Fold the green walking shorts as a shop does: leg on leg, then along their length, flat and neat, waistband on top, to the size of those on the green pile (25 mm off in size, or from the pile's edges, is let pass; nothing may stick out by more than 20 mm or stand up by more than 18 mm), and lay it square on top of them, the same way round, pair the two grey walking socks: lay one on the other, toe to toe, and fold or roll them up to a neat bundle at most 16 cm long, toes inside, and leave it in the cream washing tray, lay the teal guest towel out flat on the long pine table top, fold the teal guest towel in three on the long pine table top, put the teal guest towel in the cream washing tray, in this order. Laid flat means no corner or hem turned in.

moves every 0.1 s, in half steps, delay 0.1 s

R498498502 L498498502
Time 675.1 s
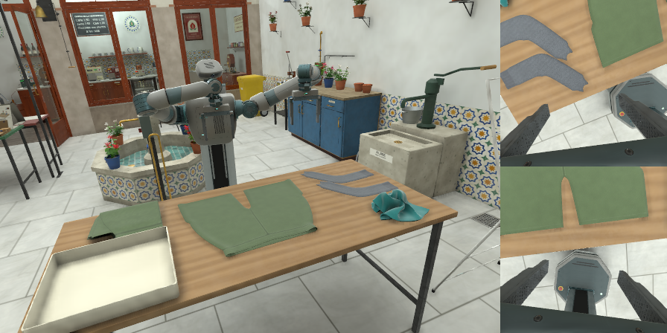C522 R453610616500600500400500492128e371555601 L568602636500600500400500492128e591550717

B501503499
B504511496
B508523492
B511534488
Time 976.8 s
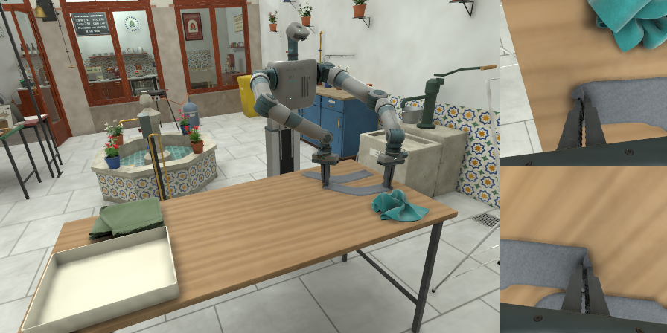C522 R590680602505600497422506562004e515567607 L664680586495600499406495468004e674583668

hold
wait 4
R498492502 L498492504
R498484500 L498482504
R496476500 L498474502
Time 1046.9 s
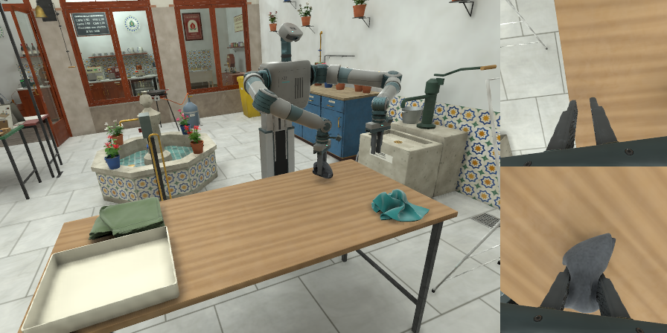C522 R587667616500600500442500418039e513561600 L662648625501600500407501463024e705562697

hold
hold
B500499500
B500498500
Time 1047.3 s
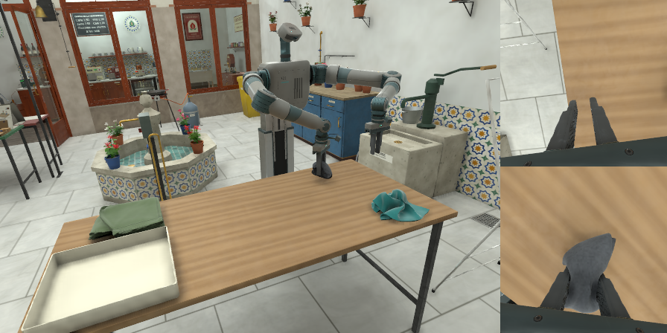C522 R586668615500600500442500418039e512561599 L662648625501600500407501463024e704562697

B501496500
B501495500
B501494500
B501493500
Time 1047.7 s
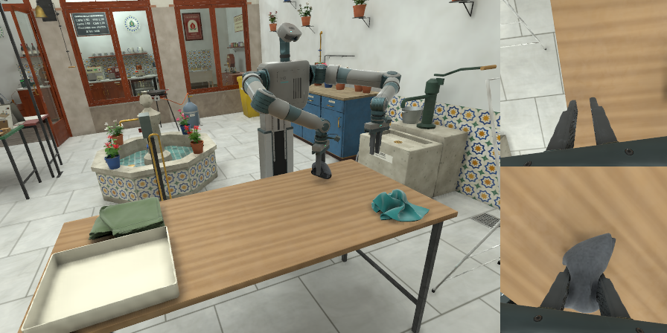C522 R585667614500600500442500418039e511561599 L660648624501600500407500463024e703562696

B501491500
B501490500
B502490500
B502490500
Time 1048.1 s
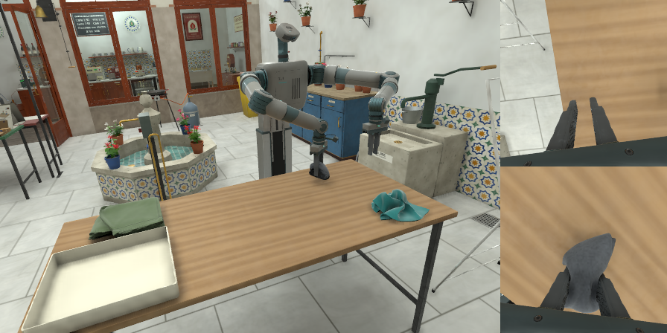C522 R581667613500600500442500418039e508561597 L657648622501600500407500463024e700562694

B502489500
B501489500
B501490500
B501490499
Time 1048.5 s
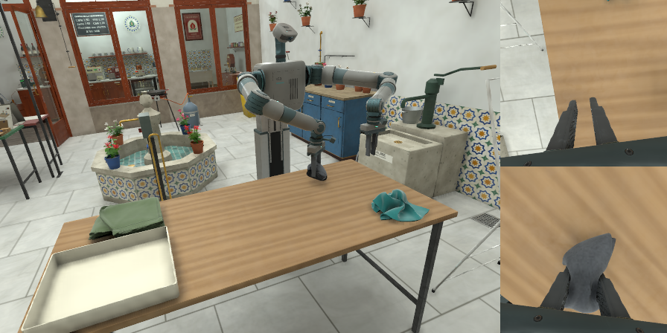C522 R578668610500600500442500418039e504561595 L653648620501600500407501463024e696562692

B502491499
B501492500
B501494500
B501495500
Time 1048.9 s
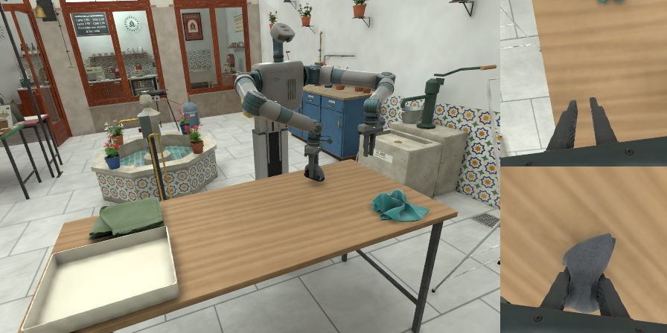C522 R574668608500600500442500418039e500561593 L650648618501600500407501463024e692562690

B501496500
hold
B500499500
B500499500
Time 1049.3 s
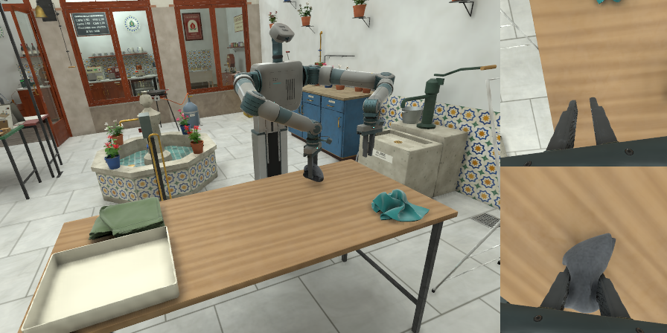C522 R573668608500600500442500418039e499561592 L649648617501600500407501463024e691562689

B500497500
B501496500
B501494500
B501493500
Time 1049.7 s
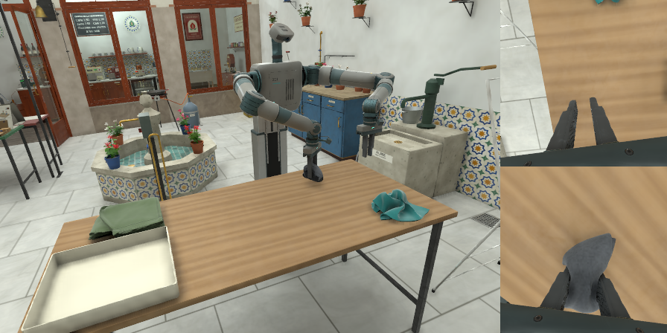C522 R572667607500600500442500418039e498561591 L648648617501600500407500463024e690562689

B501492500
B501491500
B501490500
B502490500
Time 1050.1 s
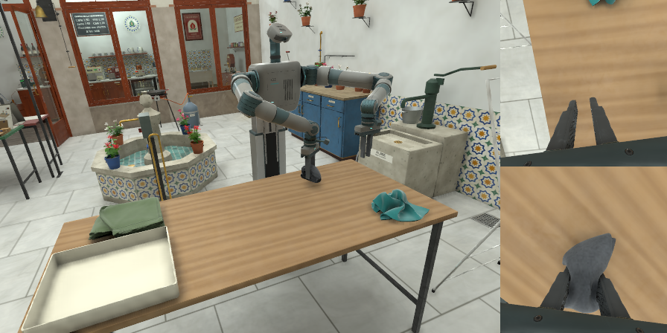C522 R569667606500600500442500418039e495561590 L644648615501600500407500463024e687562687

B502490500
B502489500
B501489500
B501490500
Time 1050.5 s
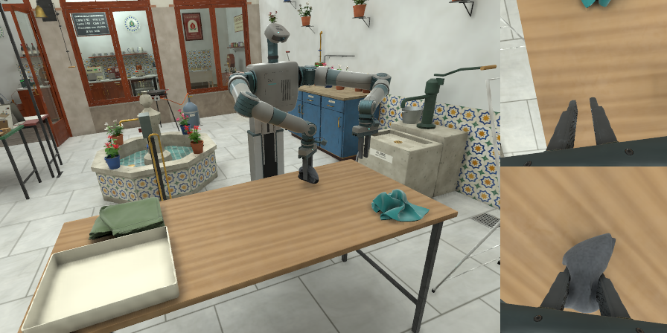C522 R565668603500600500442500418039e492561588 L641648613501600500407500463024e683562685

B501491500
B502492500
B501493500
B501494500
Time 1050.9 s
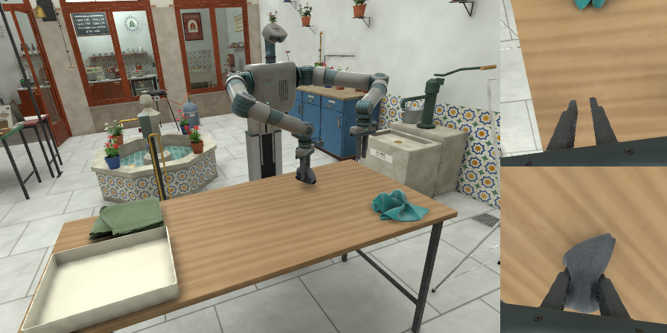C522 R562667601500600500442500418039e488561586 L637648611501600500407501463024e680562683

B501495500
B501496500
hold
hold
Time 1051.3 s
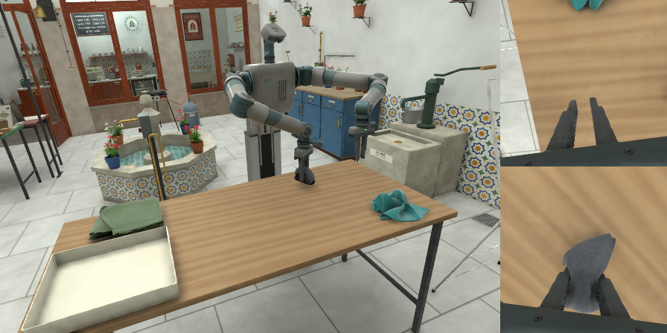C522 R560667600500600500442500418039e486561585 L636648610501600500407501463024e678562682

B500499500
B500498500
B500496500
B501495499
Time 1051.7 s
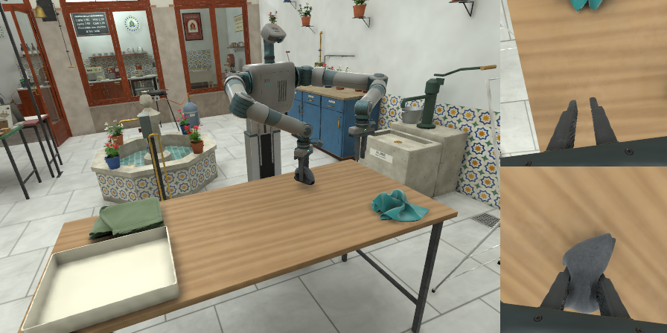C522 R560667600500600500442500418039e486561584 L636648610501600500407500463024e678562682

B501493500
B501492500
B501491500
B502491500
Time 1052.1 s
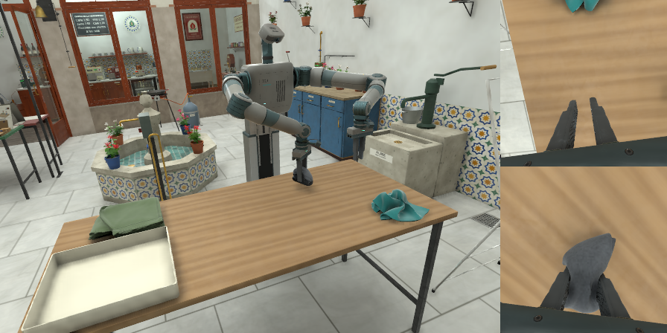C522 R557668599500600500442500418039e483561583 L633648608501600500407501463024e675562680

B502491500
B501490500
B501489500
B502489500
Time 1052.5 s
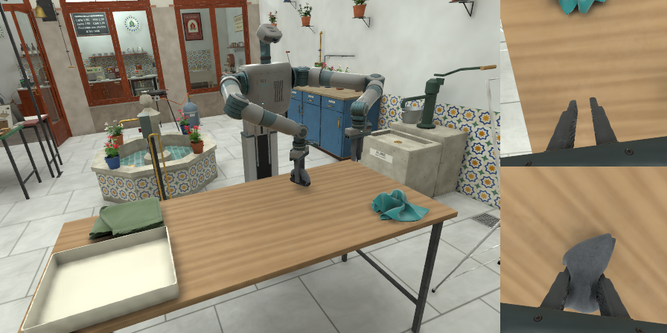C522 R554668597500600500442500418039e480561581 L629648606501600500407500463024e672562678

B502489499
B501489499
B501490500
B502490500
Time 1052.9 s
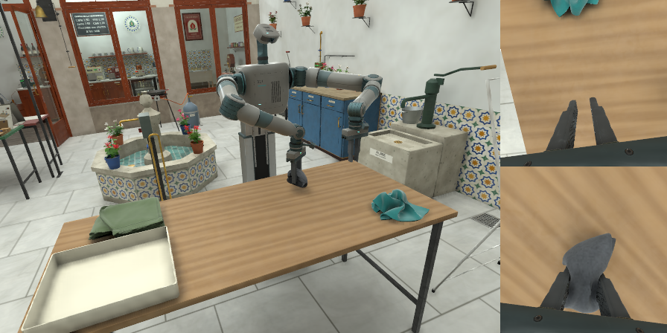C522 R549668594500600500442500419039e476561579 L625648604501600500407501463024e668562676

B502491500
B501491500
B501493500
B501493500
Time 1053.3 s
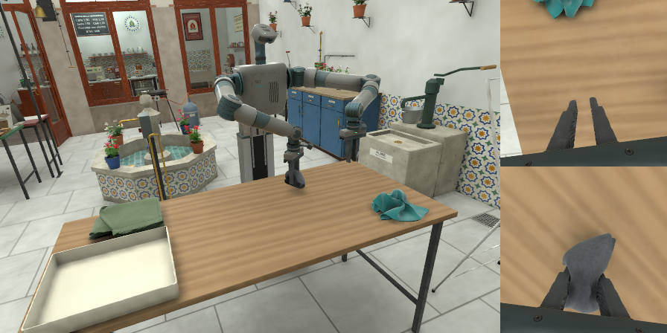C522 R546668593500600500442500419039e472561577 L622648602501600500407501463024e664562674

B501495500
B500495500
hold
B500498500
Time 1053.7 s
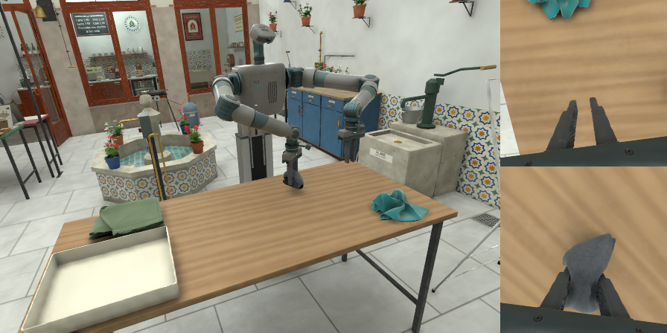C522 R544668591500600500442500419039e470561576 L620648601501600500407501463024e662562673

hold
B501499500
B501498500
B501495500
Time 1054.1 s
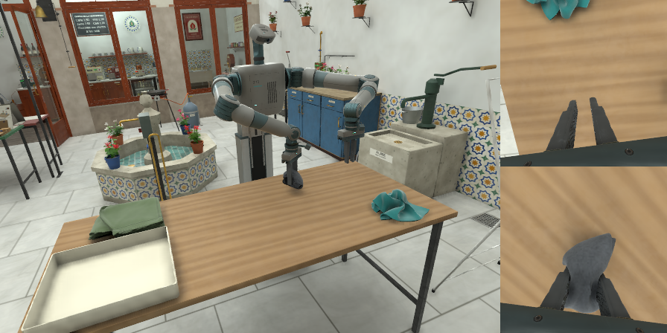C522 R544667591500600500442500419039e470561575 L619648601501600500407501463024e662562672

B501494500
B501493500
B501492500
B501490500
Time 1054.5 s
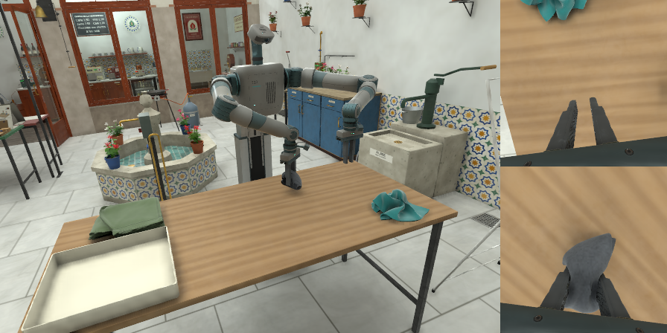C522 R541667590500600500442500419039e468561574 L617648599501600500407501463024e660562671

B501490500
B501490500
B502490500
B502489500
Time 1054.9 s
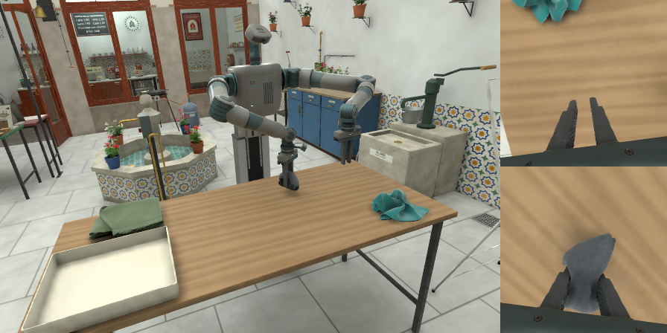C522 R538667588500600500442500419039e464561572 L613648597501600500407501463024e656562669

B502489500
B501490500
B501491500
B501492500
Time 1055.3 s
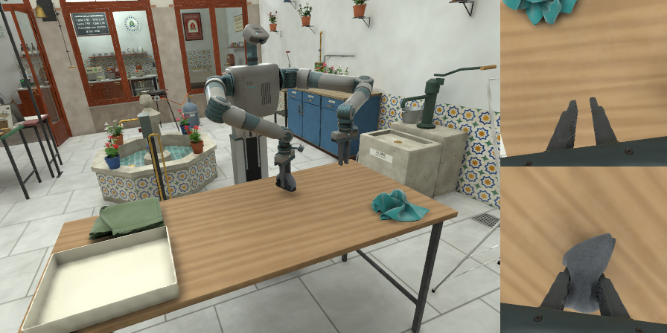C522 R534668586500600500442500419039e460561570 L610648595501600500407501463024e652562667

B501493500
B501494500
B501495500
hold
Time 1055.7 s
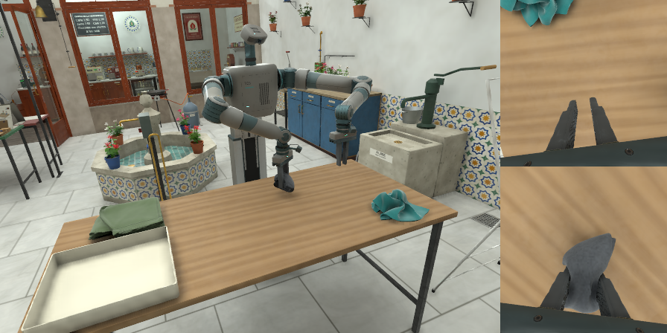C522 R531667584500600500442500419039e457561569 L607648594501600500407501463024e650562665

B500498500
hold
B500498500
B501497499
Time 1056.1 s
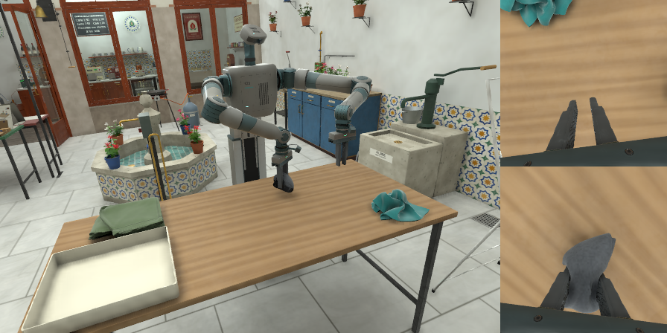C522 R531667584500600500442500419039e457561568 L606648593501600500407501463024e649562665

B501495500
B501494500
B501492500
B501491500
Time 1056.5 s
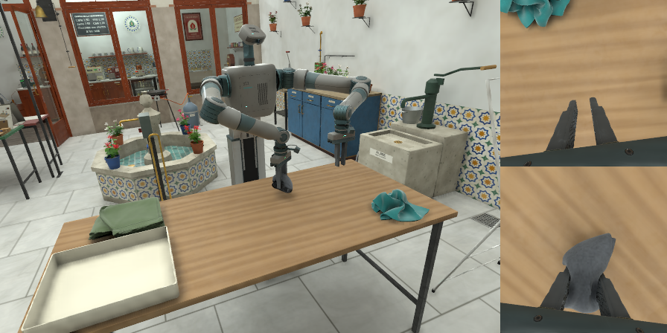C522 R529668583500600500442500419039e455561567 L604648592501600500407500463024e647562664

B501490500
B502490500
B502490500
B502490500
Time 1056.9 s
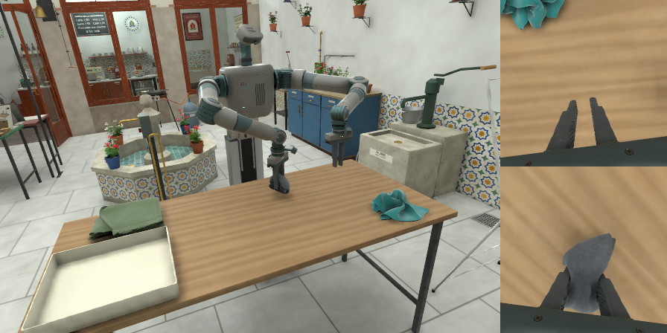C522 R525667581500600500442500419039e451561565 L601648590501600500407501463024e644562662

B501489499
B501489500
B501490500
B502492500
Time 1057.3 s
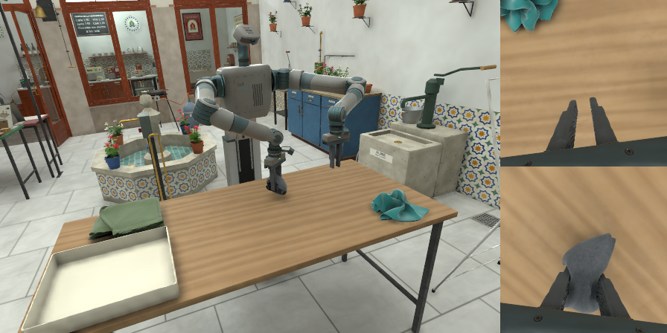C522 R521667579500600500442500419039e447561563 L597648588501600500407501463024e640562660

B501493500
B501493500
B501494500
B501496500
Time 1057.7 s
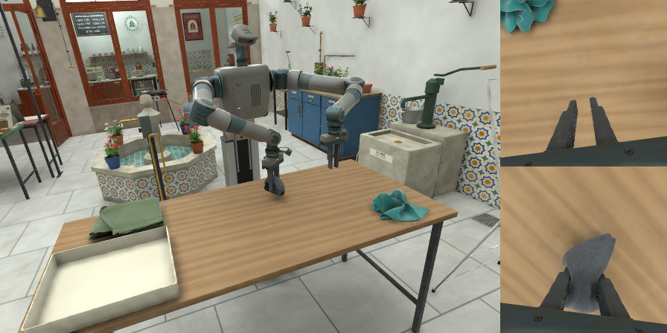C522 R519668577500600500442500419039e445561562 L594648586501600500407500463024e637562658

hold
hold
B500499500
B500497500
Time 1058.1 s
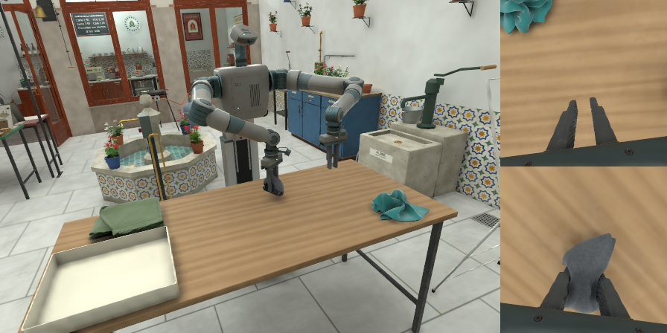C522 R518667577500600500442500419039e444561561 L593648586501600500407501463024e636562657

B501495500
B501494500
B501493500
B501492500
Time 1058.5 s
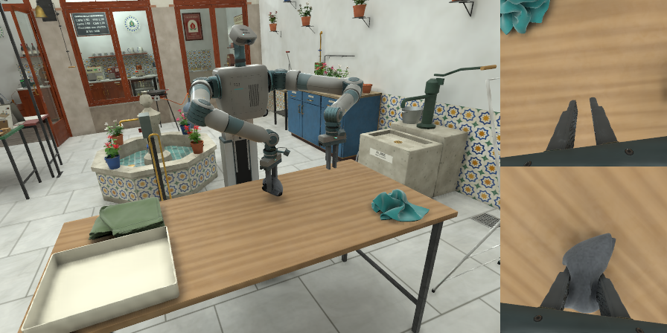C522 R516668576500600500442500419039e442561560 L592648585501600500407501463024e634562657

B501491500
B501490500
B502490500
B502489500
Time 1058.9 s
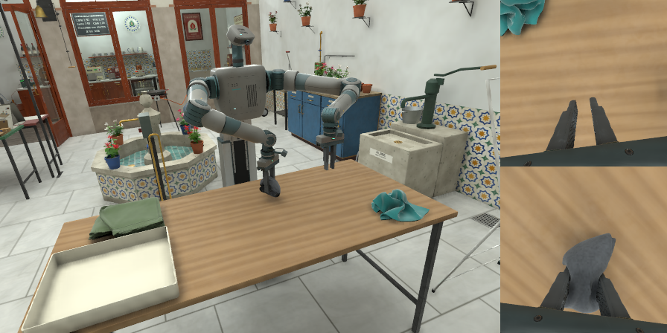C522 R513667574500600500442500419039e439561558 L588648583501600500407500463024e631562655

B502489499
B501490499
B501491500
B501491500
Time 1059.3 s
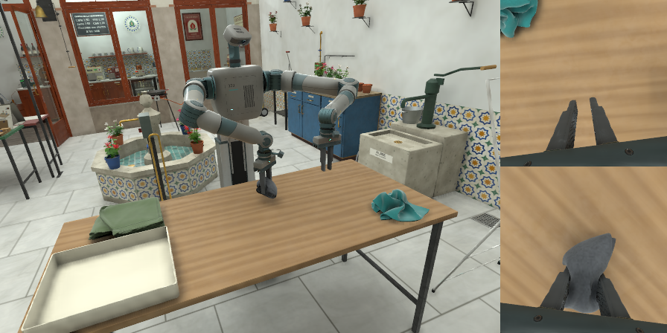C522 R509668571500600500442500419039e435561556 L584648581501600500407501464024e627562652

B501492500
B501493500
B501494500
B501496500
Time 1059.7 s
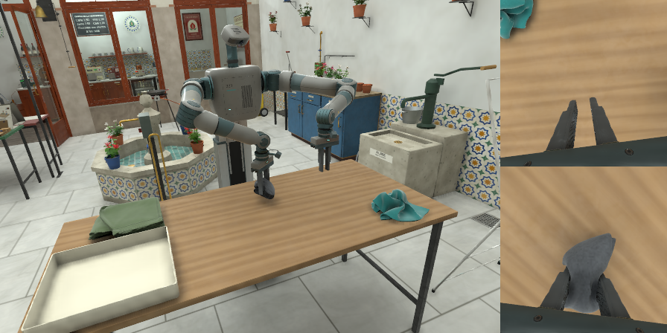C522 R506667570500600500442500419039e432561555 L582648579501600500407501464024e624562651

B501498500
hold
B500499500
B500497500
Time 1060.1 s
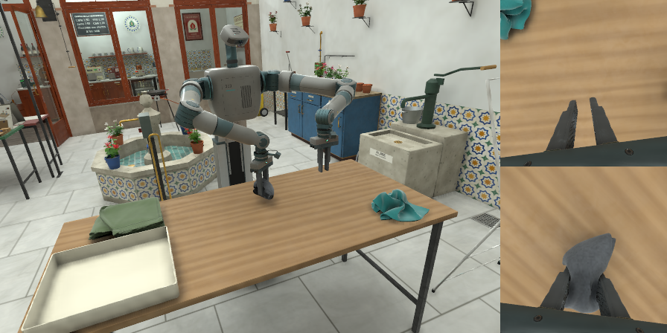C522 R505667569500600500442500419039e431561554 L581648579501600500407501464024e623562650

B500496500
B501494500
B501493500
B501492500
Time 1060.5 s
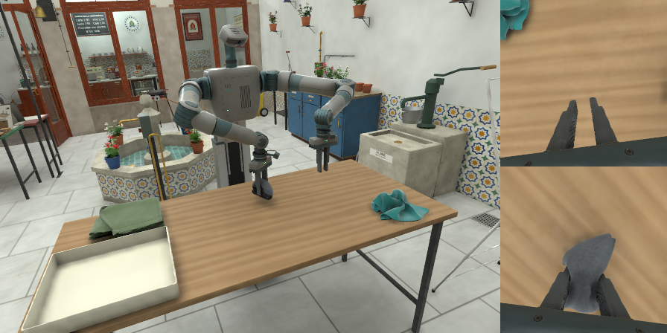C522 R503667569500600500442500419039e430561553 L579648578501600500407500464024e622562649

B501491500
B502490500
B502490500
B502490500
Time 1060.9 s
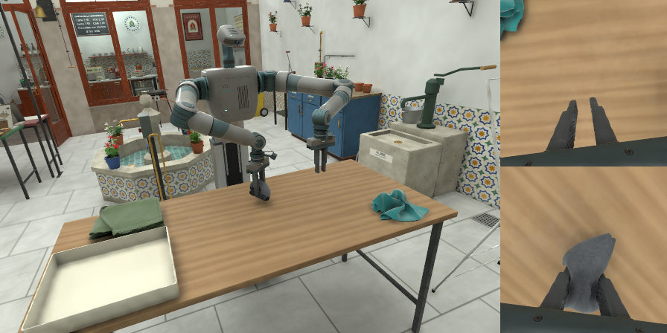C522 R501667567500600500442500419039e426561551 L576648576501600500407500464024e619562648

B501489500
B501489500
B501490500
B502491500
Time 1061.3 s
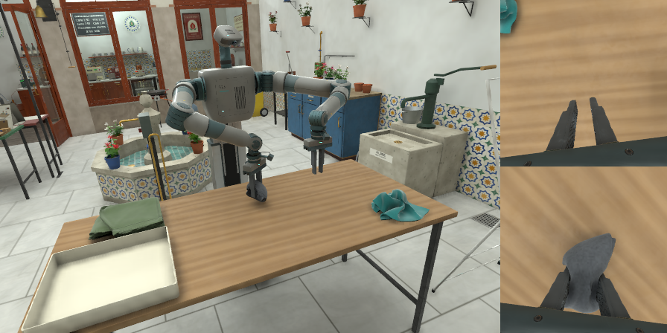C522 R496667565500600500442500419039e423561549 L572648574501600500407501464024e615562645

B501492500
B501493499
B501494499
B501495500
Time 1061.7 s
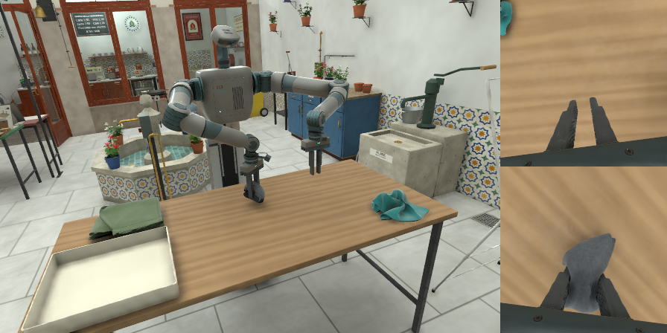C522 R494668563500600500442500419039e419561548 L569648572501600500407501464024e612562644

B500496501
hold
B500499500
B501497499
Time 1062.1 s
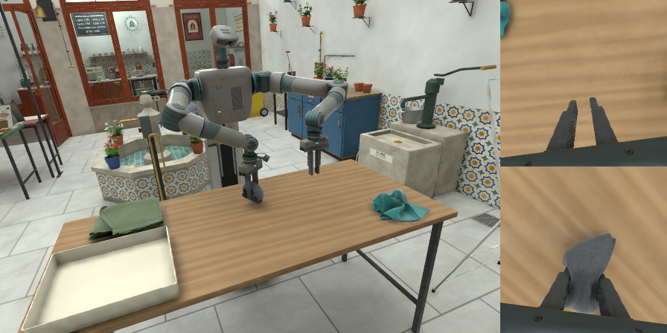C522 R492668562500600500442500419039e418561547 L568648571501600500407501464024e610562643

B502493500
B502489500
B502487500
B502485499
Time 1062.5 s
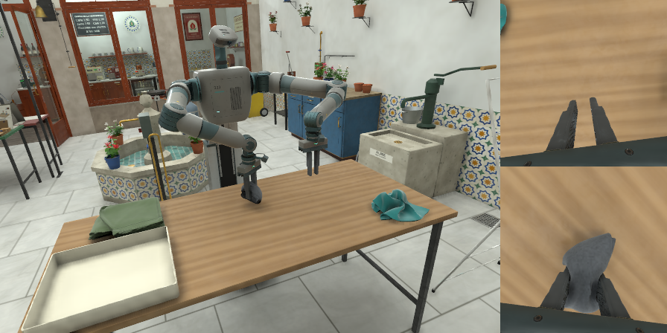C522 R490667561500600500442500419039e416561545 L566648570500600500407500464024e608562641

B502484500
B502484500
B502485500
B502486500
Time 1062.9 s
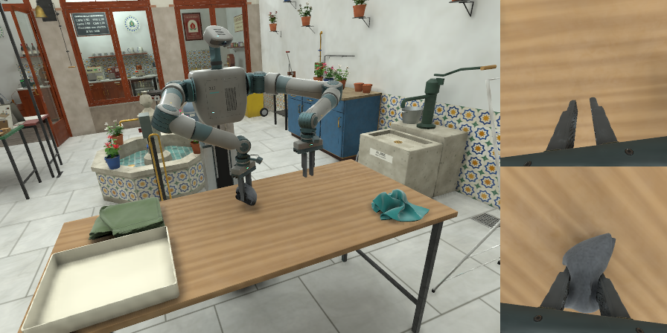C522 R483667557500600500442500419039e410561542 L559648566501600500407501464024e602562638

B502489500
B501492500
B501495500
hold
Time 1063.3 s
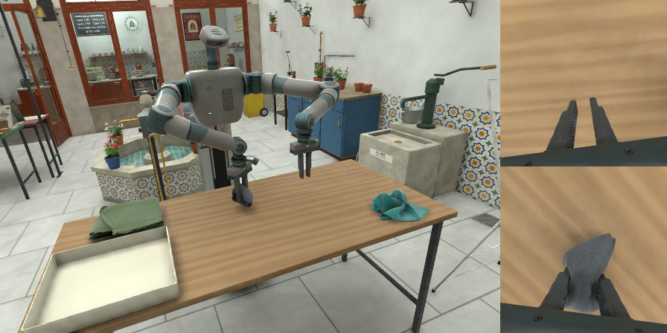C522 R480668555500600500442501419039e406561540 L555648564501600500407501464024e598562636

hold
hold
hold
hold
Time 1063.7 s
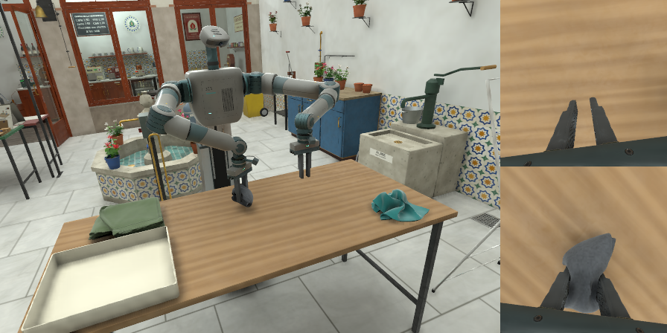C522 R480667555500600500442500419039e405561540 L555648564501600500407501464024e598562635

R478488480500516500500
R459480460500530500500
R443470443500544500500
R437468438500548500500
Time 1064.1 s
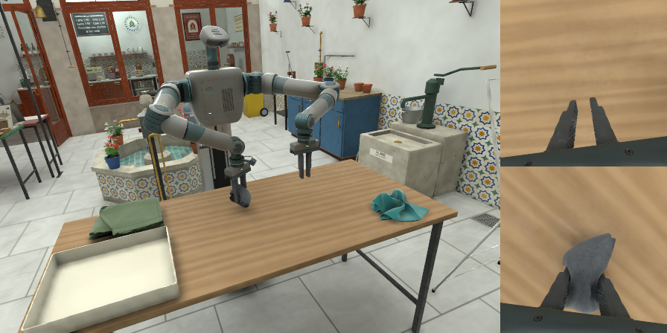C522 R476666551500600500435500424039e403560539 L555648564501600500407500464024e598562636

R435468436500550500500
R435468436500550500500
R437468436500550500500
R437466436500550500500
